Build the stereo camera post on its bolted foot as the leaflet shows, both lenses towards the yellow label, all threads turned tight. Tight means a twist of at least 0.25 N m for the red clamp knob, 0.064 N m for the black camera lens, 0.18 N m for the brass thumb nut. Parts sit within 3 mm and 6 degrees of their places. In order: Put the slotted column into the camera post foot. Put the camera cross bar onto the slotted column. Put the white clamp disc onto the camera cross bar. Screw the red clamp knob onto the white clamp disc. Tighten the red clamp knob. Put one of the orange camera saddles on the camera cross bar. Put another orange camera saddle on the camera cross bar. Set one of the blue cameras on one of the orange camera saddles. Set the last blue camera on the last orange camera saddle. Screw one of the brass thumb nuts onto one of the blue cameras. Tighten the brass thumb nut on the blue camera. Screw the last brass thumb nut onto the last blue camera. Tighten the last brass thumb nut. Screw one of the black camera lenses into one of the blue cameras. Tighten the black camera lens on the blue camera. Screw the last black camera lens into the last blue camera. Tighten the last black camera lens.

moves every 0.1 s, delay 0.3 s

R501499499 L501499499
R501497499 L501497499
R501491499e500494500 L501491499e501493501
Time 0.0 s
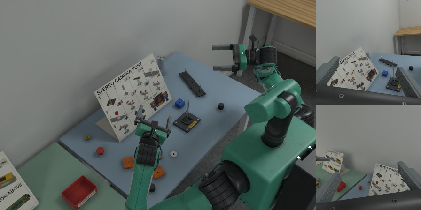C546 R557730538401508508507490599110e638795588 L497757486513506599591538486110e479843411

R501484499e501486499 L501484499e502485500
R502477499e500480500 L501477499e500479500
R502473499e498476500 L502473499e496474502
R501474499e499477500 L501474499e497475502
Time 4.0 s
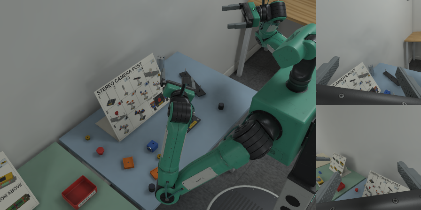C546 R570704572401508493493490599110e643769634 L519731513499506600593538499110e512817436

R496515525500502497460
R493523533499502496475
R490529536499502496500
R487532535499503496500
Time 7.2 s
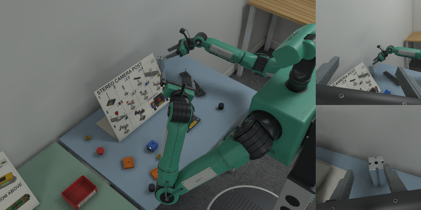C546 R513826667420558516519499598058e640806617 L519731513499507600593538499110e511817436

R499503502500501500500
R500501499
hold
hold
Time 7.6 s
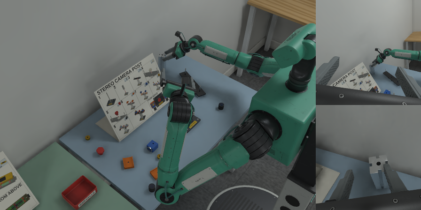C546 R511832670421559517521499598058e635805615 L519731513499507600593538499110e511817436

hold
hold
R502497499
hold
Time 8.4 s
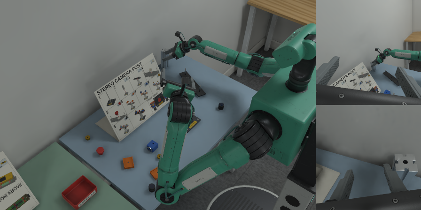C546 R511832670421559517521499598058e635805616 L519731513499506600593538499110e511817436

R504493497
R509487494
R517480490500499500500
R525473486500498501500e525505505
R531471482500498501500e532506505
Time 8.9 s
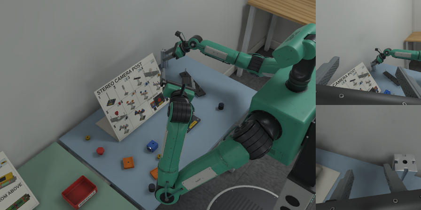C546 R512830670421559517521499598058e638806616 L519731513499507600593538499110e511817436

R536473479500498501500e536505505
R538475477500498501500
R539477476500498501500
R540480476500497501500
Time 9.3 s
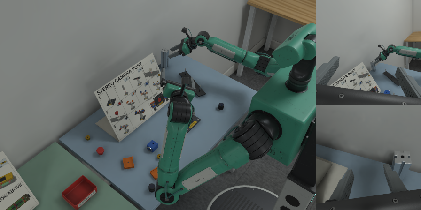C546 R523819663421559516519499598058e653808619 L519731513499506600593538499110e511817436

R541482476
R542483475500498501500
R541484475500497501500
R541485474
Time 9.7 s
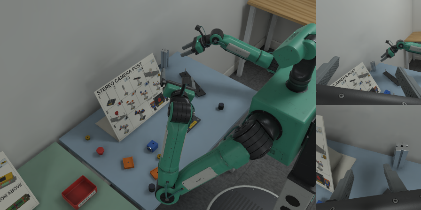C546 R540810653419557514516499599058e672808620 L519731513499506600593538499110e512817436

R542486474500498500500
R543487474500497501500
R543488474
R542490474500498501500
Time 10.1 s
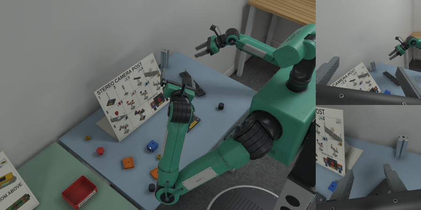C546 R558803642418557512514499599058e691804619 L519731513499506600593538499110e512817436

R542490474500498501500
R537492477500498500500
R532494480500498500500e541463493
R530495481500498501500e537461491
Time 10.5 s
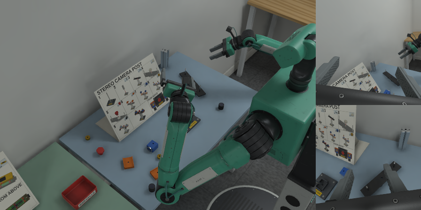C546 R577799630417555510511499599058e714794616 L519731513499506600593538499110e512817436

R528495481500498501500e530482484
R527495482e522513475
R527496483500499500500e518527469
R532497481500498500500
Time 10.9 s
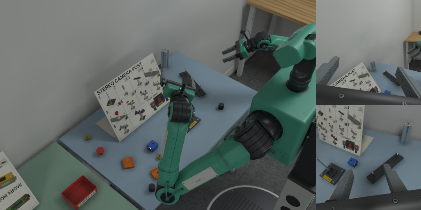C546 R591796622417555507508499600058e730781610 L519731513499506600593538499110e512817436

R536497479
R531498482500499501500
R521499487
R510499493
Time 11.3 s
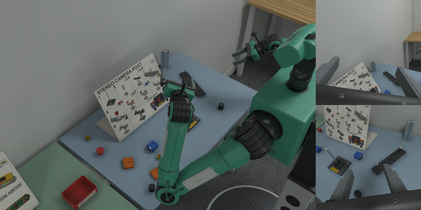C546 R603795613416554505506500600058e739793593 L519731513499507600593538499110e512817436

hold
hold
hold
B500499500
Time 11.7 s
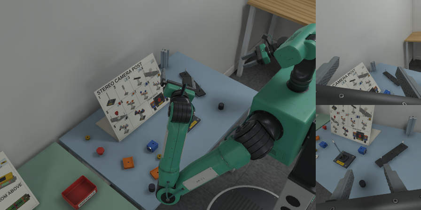C546 R611794609416553505505500600058e742797585 L519731513499507600593538499110e512817436

B500492500
B500479500
B500464500
B500452500
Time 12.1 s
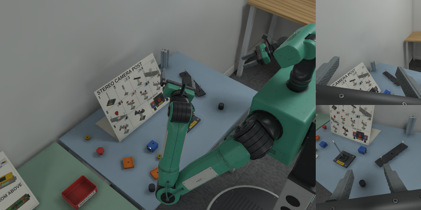C546 R611794609416554505505500600058e743797586 L519731513499506600593538499110e513817437

B500446500
B500448500
B500454500
B500466500
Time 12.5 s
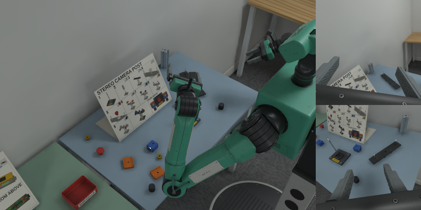C546 R622794622416553505505500600058e756797600 L531731526499507600593538499110e525817452

B500481500
hold
hold
hold
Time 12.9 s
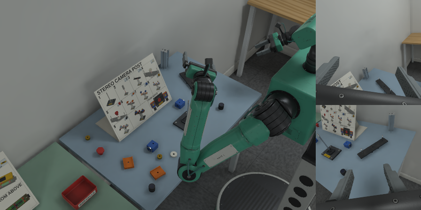C546 R635795636415553504505500600058e765797612 L543731541499507600592538499110e536817463

hold
hold
hold
hold
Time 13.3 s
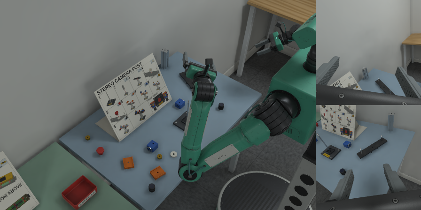C546 R634794635416554505505499600058e766797612 L542731540499506600593538499110e535817463

hold
hold
hold
R501497499 L501497499
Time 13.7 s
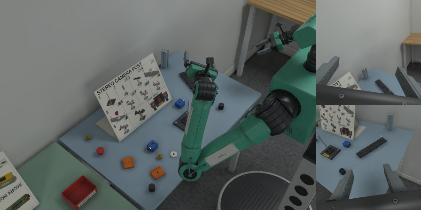C546 R635794636416553505505500600058e766797612 L543731540499507600593538499110e535817463

R501492499e500492501 L501492499e500493500
R500488499e500487500 L501488499e502489500
R500490499e500489500 L501490498e502491500
R501495499
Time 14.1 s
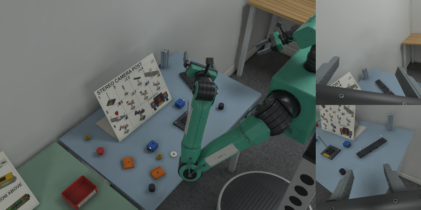C546 R635794636416553505505500600058e766796612 L543730540499507600593538499110e535815463

L500499499
hold
hold
hold
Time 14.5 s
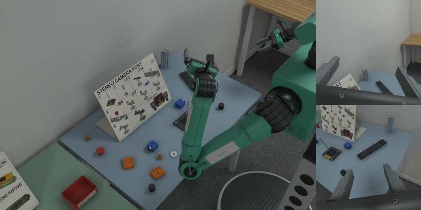C546 R635790636416553505505500600058e766793612 L543727540499507600593538499110e535813463

B500500502
B500504513
B499509530
B498514546
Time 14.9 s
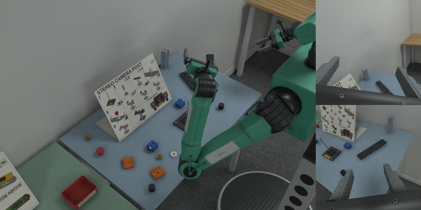C546 R634790636416553505505500600058e765793612 L543727540498507600593538499110e535813463

B498517556
B498518559
B498516554
B499513543
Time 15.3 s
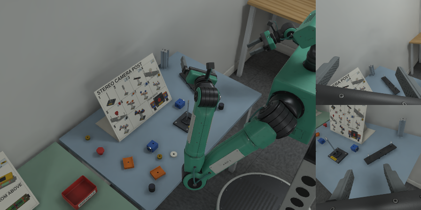C546 R615790626416553493492500600058e748793620 L536727519486507599592538511110e539813442

B499508526
hold
hold
hold
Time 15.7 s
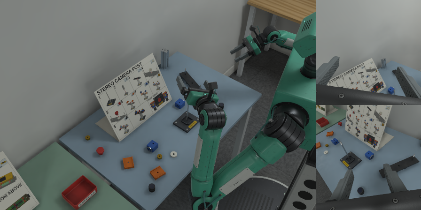C546 R596790614417554483479499598058e730793625 L532727497473506596590538523110e545813422

hold
hold
hold
hold
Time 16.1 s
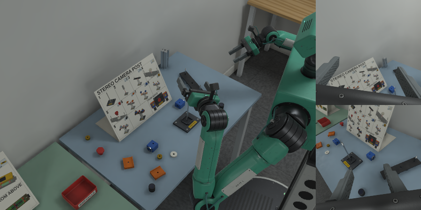C546 R597790615417553483479500598058e729793625 L533727498473507596590538523110e546813422

hold
R495500505500501500500
R487500511500503500500
R477501520500505499500
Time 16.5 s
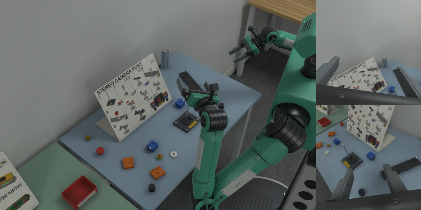C546 R597790614417553483479500598058e729793625 L533727498473507596590538523110e545813422

R468503528500506499500
R464505532500508500500
R463506533500508500500
R463507533501508499500
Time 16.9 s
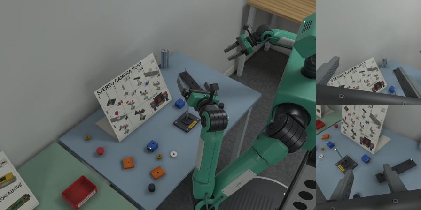C546 R587792623417554488486500599058e721788635 L533727498473507596590538523110e545813422

R463509533501509499500
R464511534500509500500
R463512533500508500500
R463514532500508499500
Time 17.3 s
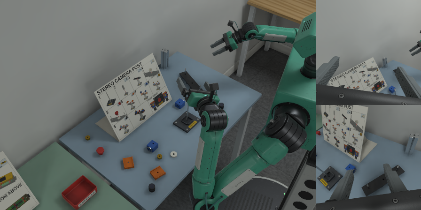C546 R570795638417556499498499600058e707782646 L533727498473507596590538523110e545813422

R464515531500508499500
R465516531500509500500
R465518531500509500500
R465520530500508499500
